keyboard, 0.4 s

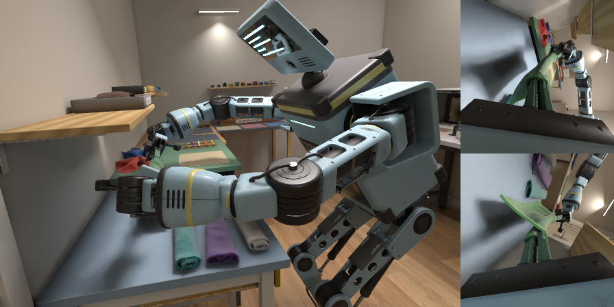R -283 262 924, 18 33 -93, 53 -83 -19, 5. L -240 263 692, -19 29 94, 41 -84 34, 3. Base. Camera 1162, -1 25 97, 100 5 0

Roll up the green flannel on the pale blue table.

R> a27 f25 s6 i7 e5 l11 x1 L> a27 f25 s6 k2 q4 l13 x3
